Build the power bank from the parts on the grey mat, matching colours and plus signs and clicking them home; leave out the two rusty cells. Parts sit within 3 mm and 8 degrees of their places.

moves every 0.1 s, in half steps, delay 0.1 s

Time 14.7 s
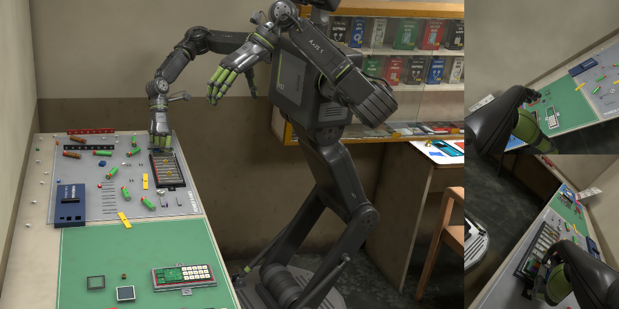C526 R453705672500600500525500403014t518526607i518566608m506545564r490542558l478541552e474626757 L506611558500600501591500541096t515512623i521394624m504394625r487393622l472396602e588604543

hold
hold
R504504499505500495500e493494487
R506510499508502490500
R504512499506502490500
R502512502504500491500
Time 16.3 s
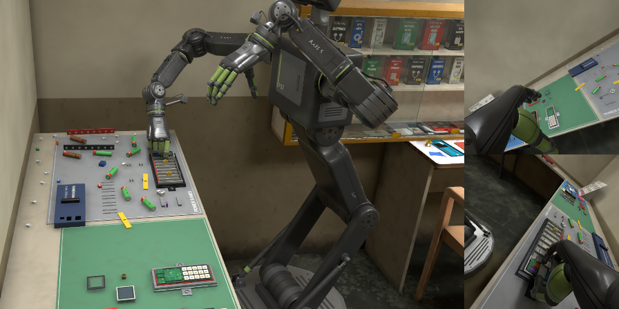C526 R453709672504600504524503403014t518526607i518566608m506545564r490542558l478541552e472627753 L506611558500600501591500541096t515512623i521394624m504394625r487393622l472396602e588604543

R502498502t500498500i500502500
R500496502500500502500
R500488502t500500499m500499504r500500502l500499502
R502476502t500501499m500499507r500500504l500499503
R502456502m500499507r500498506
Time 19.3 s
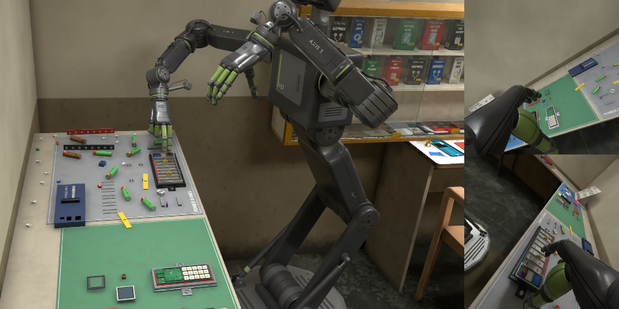C526 R453695671500600503524503403096t516488623i523605625m506603626r490541566l478539559e474620758 L506611558500600501591500541096t515512623i521394624m504394625r487393622l472396602e588604543

B511492511
B524484525
B536477538
B542473543
B542473542
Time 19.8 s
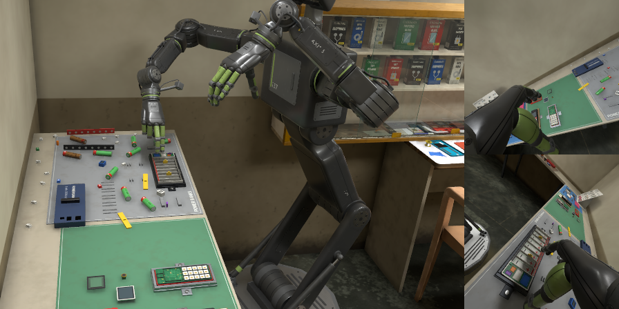C526 R445694665499600503530503405096t515488623i524605625m506606626r490541566l478539559e458620752 L506610556499600501588501547096t515512623i521394624m504394625r487393622l472396602e586604546

B535477535
B523485524
hold
hold
hold
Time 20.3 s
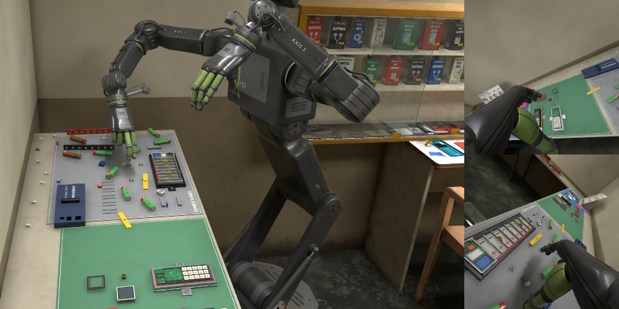C526 R425695653500600503541502409096t515488623i524605625m506606626r490541566l478539559e431620741 L496611551500600501583500556096t515512623i521394624m504394625r487393622l472396602e583605550

hold
hold
hold
hold
hold
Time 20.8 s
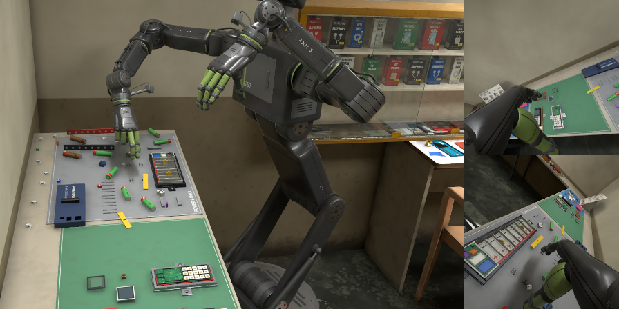C526 R427695653499600503540503409096t515488623i524605625m506606626r490541566l478539559e432620741 L499611550500600501583500556096t515512623i521394624m504394625r487393622l472396602e582604550

hold
hold
hold
R480500513500502500500t500516502i500489501m500490500
R459500527500506500500t500517502i500488501m500488500
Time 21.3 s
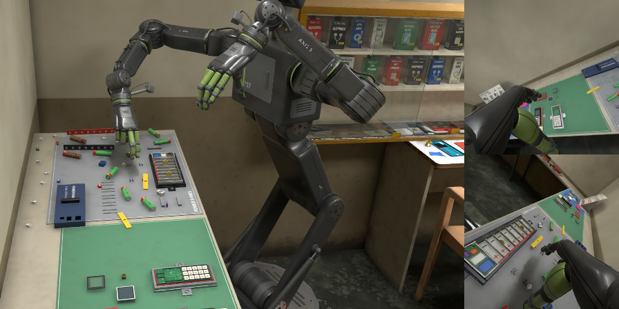C526 R427694653499600503540503409096t515488623i524605625m506606626r490541566l478539559e432620741 L499611551499600501583500556096t515512623i521394624m504394625r487393622l472396602e582604550

R435498549498512498500t500514501i500488500m500489500
R416496564498514500500t500509500i500490500m500488500
R403498572498516500500t499510500i500489500m500488500e509504525
R399498573498518500500t500511500i500489500m500488500
R399498571498516500500t500510500i500489500m500488500
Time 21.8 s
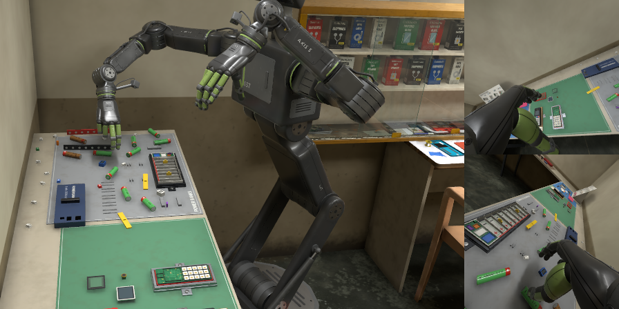C526 R408695666500600501531501405062t515509625i523586626m506587626r490541566l478539559e435622748 L499611551500600501583500556096t515512623i521394624m504394625r487393622l472396602e582604550

R406500566500514500500t500508500i500489500m500488500
R430508552500512500500t500509500i500488500m500487500
R452516535500508502500t500510500i500487500m500487500
R477512517500504502500t500512500i500494500m500494500
Rt500506499i500494499m500494499
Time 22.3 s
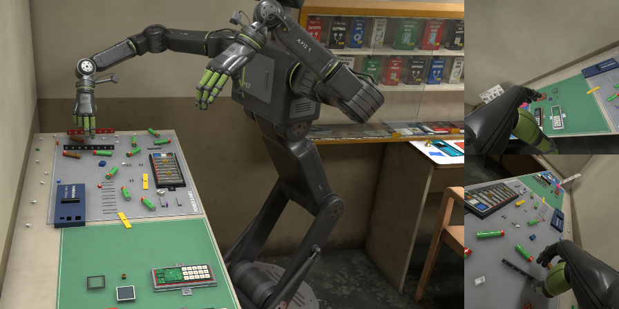C526 R386697681500600500519500402028t515524625i524567626m506567626r490541566l478539559e435626748 L499611551500600501583500556096t515512623i521394624m504394625r487393622l472396602e582604550

Rt500501499i500498499m500498499
Rt500504498i500495499m500496499r500500499l501500499
R502500500t499500500i500501500m500501500r500499500l501500500
R503512497500502500500t500505499i500499500m500498500e494500489
R505526493t501511497i499496499m500495498r500500498l500501498
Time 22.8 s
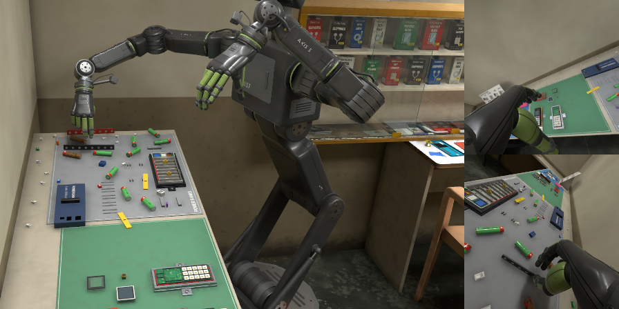C526 R385697682500600500518500402014t515532624i524561625m506562625r490540565l479539559e435626747 L499611551500600501583500556096t515512623i521394624m504394625r487393622l472396602e582604550

R503532495t502519493i499491497m499491496r500500497l500500497
R502534500t500496502i500502501m500501501r500500501l500500501
R502526502t499490504i501504502r500500502l500500502
R502518502t499489504i501505502l500500502
R502508502l500500501 L502498502
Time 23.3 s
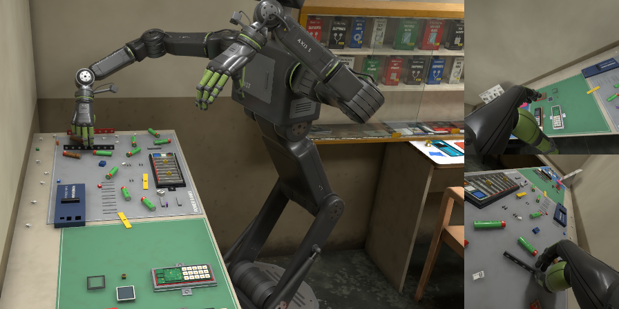C526 R386706681500600500517500402008t515536624i523560625m506559625r490540565l479539559e434629745 L499611551500600501583500556096t515512623i521394624m504394625r487393622l472396602e582604550

R502504500t500506500i500495500m500495500
Rt500506500
Rt500506500i500494500m500495500
Rt500505500i500494500m500495500
Rt500505500i500494500m500495500
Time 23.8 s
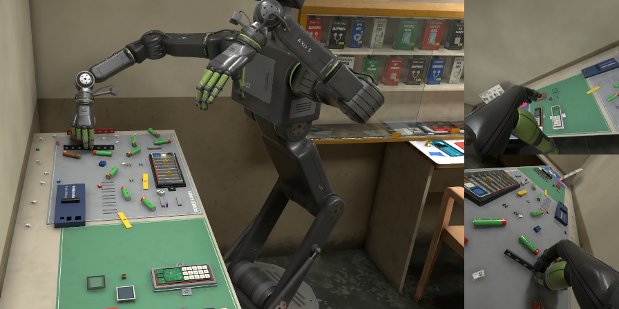C526 R386708681500600500517500401003t515538625i524556626m506556625r490540566l478539560e434630744 L499611551500600501583500556096t515512623i521394624m504394625r487393622l472396602e582604550

Rt500504499i499497499m500498499
Rt501513495i498495497m500496497r500500498l501500498
Rt502521490i497492495m499492494r500500497
Rt503522490i498490495m499491494l501500497
R502492502t503521491i498489496m499489495r500500497
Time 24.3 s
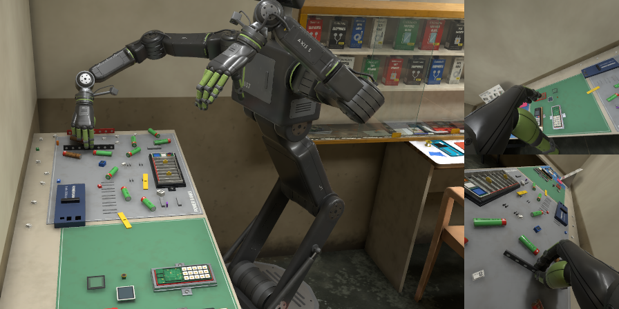C526 R386707681500600500517500401000t515541624i523554625m506554625r490540564l479539558e434630744 L499611551500600501583500556096t515512623i521394624m504394625r487393622l472396602e582604550

R502470502r500500497l501500497
R504446499500498500500r500500497
R517438494500492500500r500500497l500500498
R536444486500482500500r500501497l500500498e502470510
R561466478500468500500
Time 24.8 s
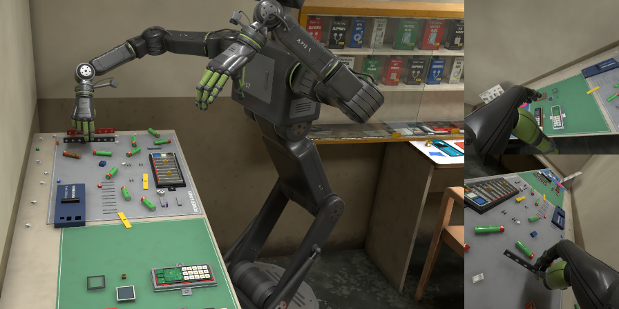C526 R387699680500600500520500402000t515541624i524553626m507554625r490540560l479539554e435626747 L499611551500600501583500556096t515512623i521394624m504394625r487393622l472396602e582604550

R579486468500454500500r500501498l500501498
R602498459500440500500
R618498452500432498500
R628498449500428498500r499501499l500501499e486498464
R630498449500426500500e483496452
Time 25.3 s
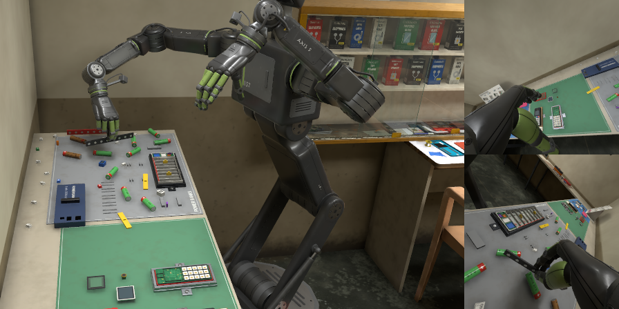C526 R410694671499600500562500421000t515541624i524553626m507554625r490541557l479540552e434624746 L499611551500600501583500556096t515512623i521394624m504394625r487393622l472396602e582604550

R631498451500426500500e480498437
R630498449500426498500r500502499l500501500e482502428
R626498450502428498500e484502416
R622496451500430498500e487500405
R610500460500438500500
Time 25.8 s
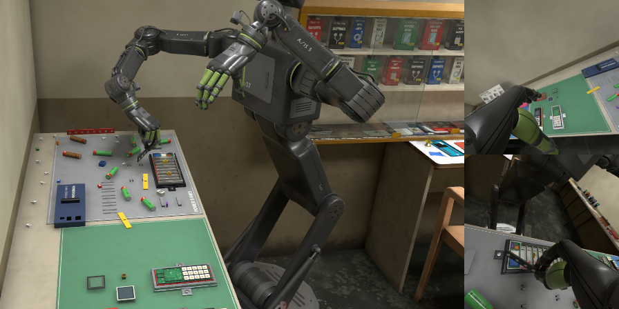C526 R445694657499600500598501479000t515541624i524553626m507554625r490543556l478542551e429623729 L499611551499600501583500556096t515512623i521394624m504394625r487393622l472396602e582604550

R591500466500448500500
R567514477500462498500
R544526486500476498500
R521526495500488498500
R506518501
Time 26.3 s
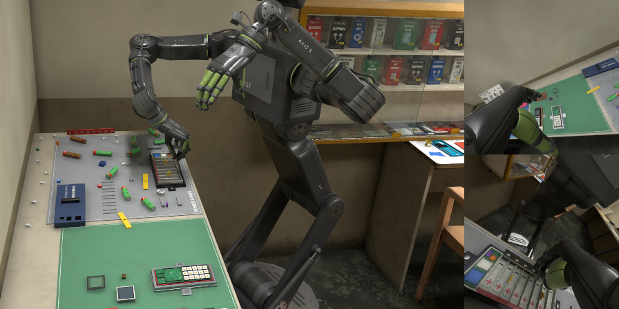C526 R467698648500600500597500523000t515541624i524553626m507554625r490543556l478542551e429627708 L499611550499600501583500556096t515512623i521394624m504394625r487393622l472396602e582604550

R500510502
hold
hold
hold
hold
hold
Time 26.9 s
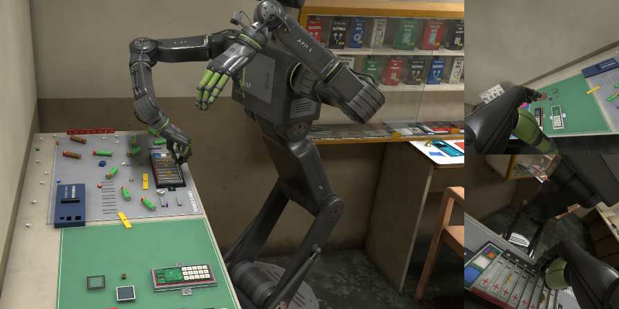C526 R467701648500600500597500524000t515541624i524553626m507554625r490543556l478542551e430629707 L499611550499600501583500556096t515512623i521394624m504394625r487393622l472396602e582604550

R497498505
hold
hold
hold
R497502505505502495500
R495506507510504490500e502508491
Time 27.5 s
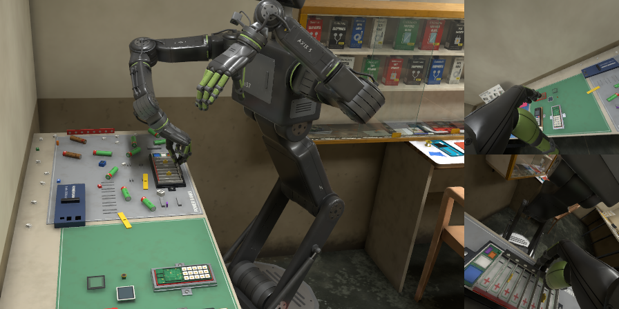C526 R467701648501600501597499524000t515541624i524553626m507554625r490543556l478542551e430629707 L499611550500600501583500556096t515512623i521394624m504394625r487393622l472396602e582604550

R497508507508504492500
R499508504
R502504502
R504500501
R504502501498500500500
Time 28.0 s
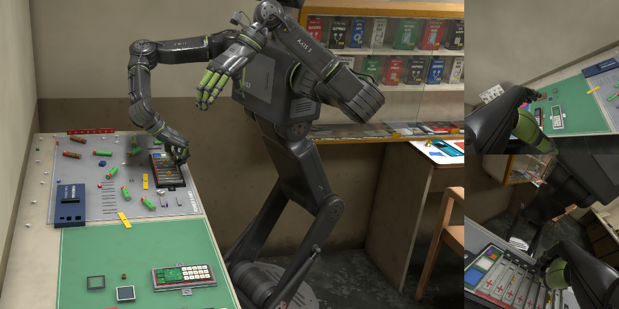C526 R467703649505600505597494522000t515541624i524553626m507554625r490543556l478542551e430630706 L499611550500600501583500556096t515512623i521394624m504394625r487393622l472396602e582604550

R502504502498500498500t504520492i497489495m499489494
R498504502496500499500
R497504505494500499500
R499506504
R501506504496500499500
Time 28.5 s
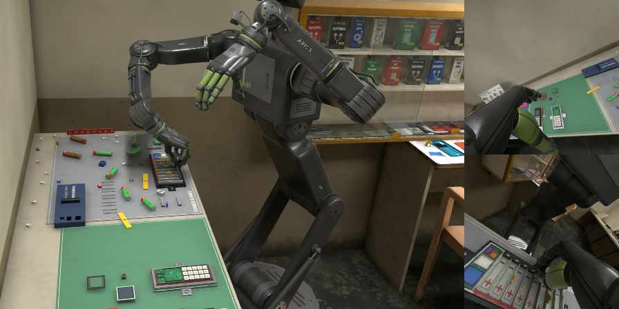C526 R467704649506600502597494522000t515540624i524553625m507554625r490543556l478542551e430631707 L499611550499600501583500556096t515512623i521394624m504394625r487393622l472396602e582604550

R499506504
hold
hold
R502484502500498508500
R504472501499496515500
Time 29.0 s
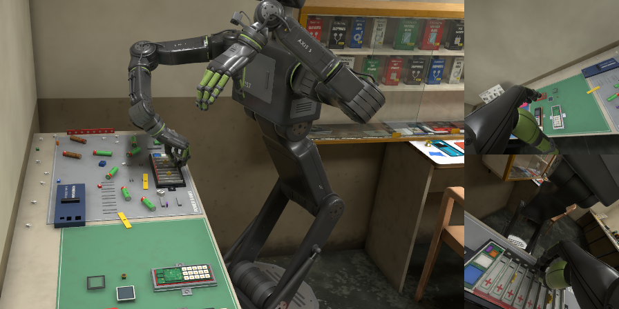C526 R467704649506600501597494523000t515540624i524553625m507554625r490543556l478542551e430632708 L499611550499600501583500556096t515512623i521394624m504394625r487393622l472396602e582604550

R504476501
hold
hold
hold
R499500504502502498500
R497504505505504497500
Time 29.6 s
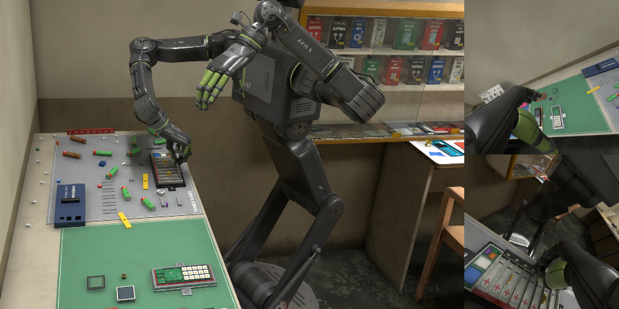C526 R467701649500600500597500524000t516540624i524553625m507554625r490543556l478542551e430629708 L499611550500600501583500556096t515512623i521394624m504394625r487393622l472396602e582604550

R497506505
R501506504e501498494
R504504501
R504502499
R502502500
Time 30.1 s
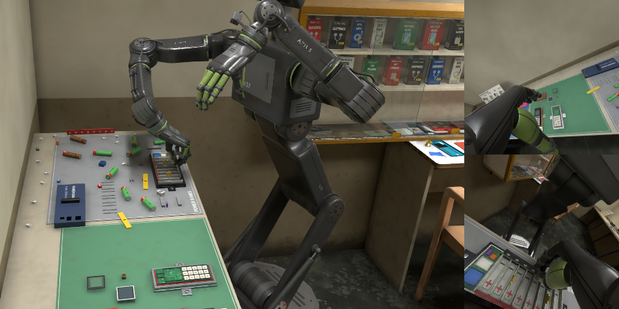C526 R467702649502600503597498522000t516540624i524553625m507554625r490543556l478542551e430629707 L499611550500600501583500556096t515512623i521394624m504394625r487393622l472396602e582604550

R502502502498500498500
R501504504496500499500t503521491i498490496
R499506504496500499500
R499506504496500499500
R499504504496500499500
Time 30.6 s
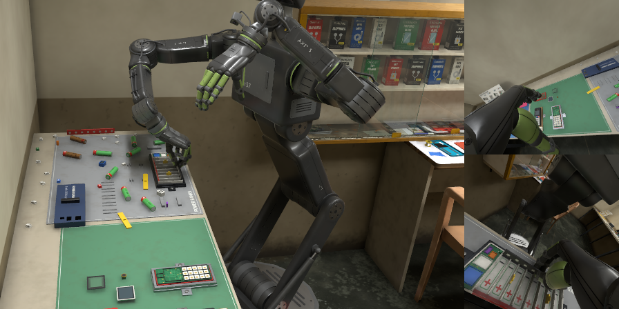C526 R467704649502600501597497523000t516540624i525553625m508554625r490543556l478542551e430630707 L499611550500600501583500556096t515512623i521394624m504394625r487393622l472396602e582604550

R501502504
hold
hold
hold
Rt502511496i498495498m499494497
Rt500501500i500499500m500499500
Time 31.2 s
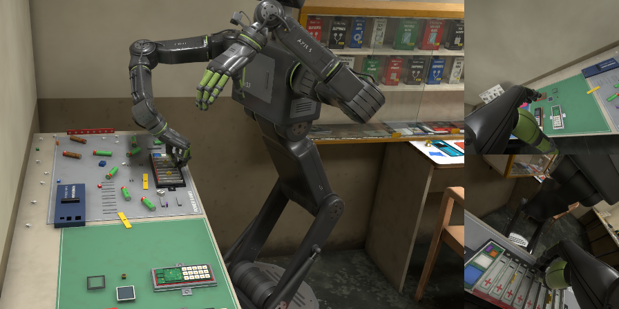C526 R467705649503600499597497523000t516540624i525553625m508554625r490543556l478542551e430631708 L499611550500600501583500556096t515512623i521394624m504394625r487393622l472396602e582604550

Rt500498500i500502500m500502500
Rt500496500i500504500m500504500
Ri500504500m500504500
Rm500503500
Ri500502500r500498504l501498502
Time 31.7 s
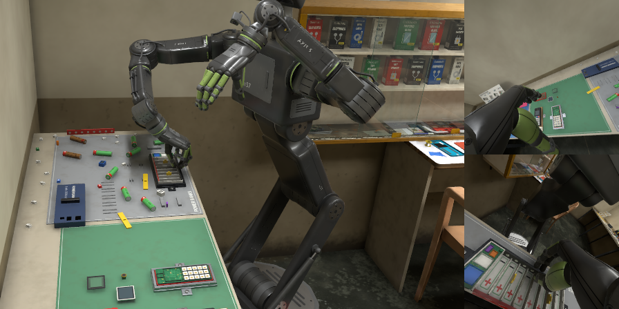C526 R467705649503600499597497523007t516536624i525557626m508558625r490543556l478542551e430631708 L499611550500600501583500556096t515512623i521394624m504394625r487393622l472396602e582604550

Rt500499500i499502500m499501500r500499503l500499503
Ri499501500r500498507l501498506
Rr500499504
R500488502r500500504l500500502
R500466502r500500502l500500502
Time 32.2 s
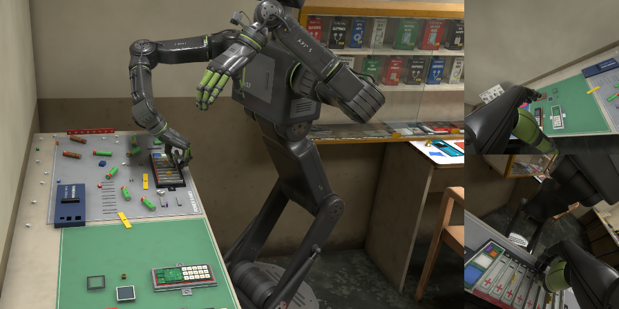C526 R467705649503600499597497523009t516535624i524559626m507559625r490541563l479539557e430631708 L499611550500600501583500556096t515512623i521394624m504394625r487393622l472396602e582604550

R492456510500504500500t499498500i500502500m500502500r500500502
R480460519500510500500r500500502
R460472533500520500500r500500502l501500501e496480554
R441488550500530500500t500499500r500499501e499486578
R420498567500540500500e505488597
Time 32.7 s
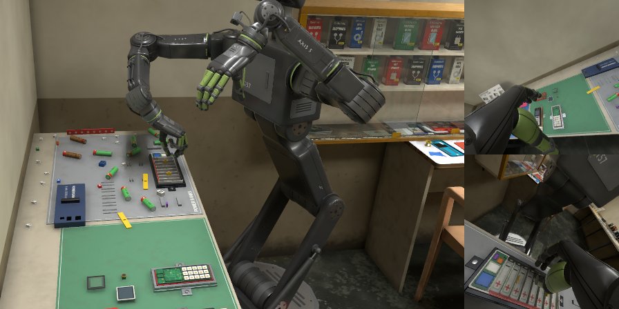C526 R461696654503600499599497512013t515533624i524561626m507561625r490541566l479539559e429626716 L499611550499600501583500556096t515512623i521394624m504394625r487393622l472396602e582604550

R401500581500548502500
R389498590500554502500
R382500596500558502500
R378498596500560502500e531494585
R378498596502562502500e529492567
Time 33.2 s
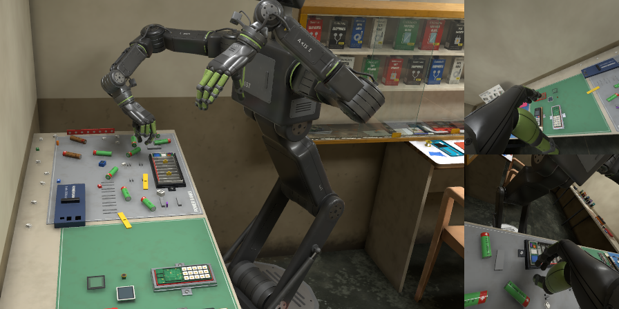C526 R432696676501600498593498464013t515532624i524561626m507561625r490540566l479539559e434625745 L499611551500600501583500556096t515512623i521394624m504394625r487393622l472396602e582604550

R378498596502560502500e523496548
R380500596502560502500e517500533
R381498594502560502500e510500518
R387498590502558502500
R397498582502552502500
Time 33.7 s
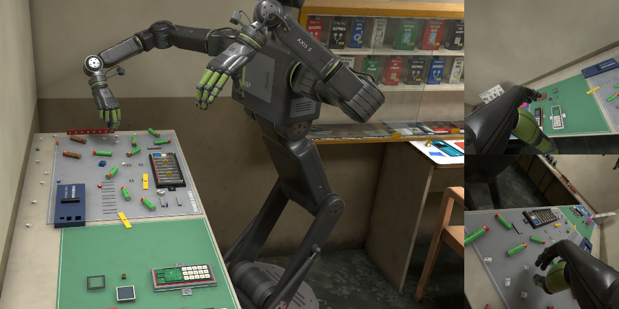C526 R398696702500600499558499419013t515532624i524561626m507561625r490540566l479539559e440623758 L499611551500600501583500556096t515512623i521394624m504394625r487393622l472396602e582604550

R415498568500542502500
R435502549500532502500
R454508533502524502500
R473508518502514502500
R491502506
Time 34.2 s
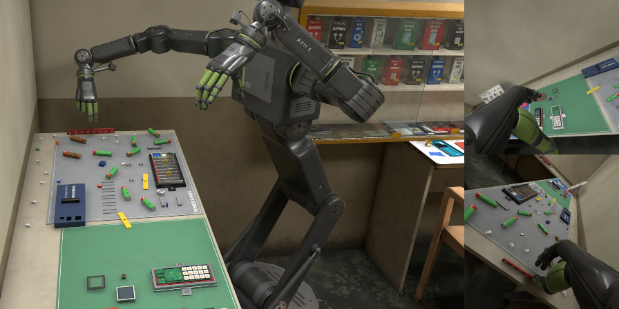C526 R379697717500600500528500404013t515532624i524561626m507561625r490540566l479539559e438627754 L499611551500600501583500556096t515512623i521394624m504394625r487393622l472396602e582604550

hold
R504498499500500500500
hold
hold
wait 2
R503496497
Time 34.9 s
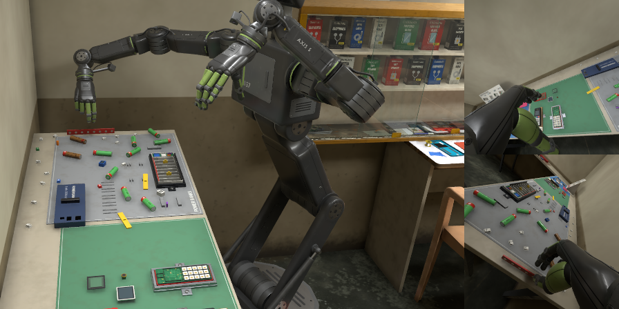C526 R378698718500600500527500404013t515532624i524561626m507561625r490540566l479539559e438628753 L499611551500600501583500556096t515512623i521394624m504394625r487393622l472396602e582604550

R505496497
hold
hold
hold
R500514498
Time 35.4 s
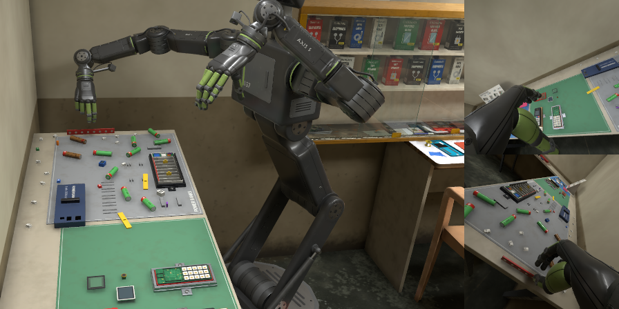C526 R378698717500600500528500404013t515532624i524561626m507561625r490540566l479539559e438627753 L499611551500600501583500556096t515512623i521394624m504394625r487393622l472396602e582604550

R499530496
R501536496
R502534500
R502526502
R502516502
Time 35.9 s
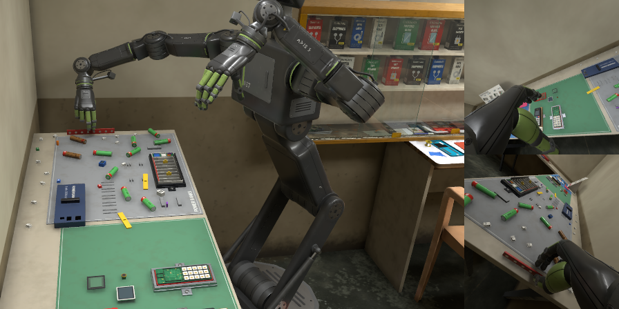C526 R378706717500600500527500404013t515532624i524561626m507561625r490540566l479539559e437632750 L498611551500600501583500556096t515512623i521394624m504394625r487393622l472396602e582604550

R504508499
R504504499t500505500i500494500m500495500
hold
Rt500505500i499494500m500495500
Rt500505500i499494500m500494500
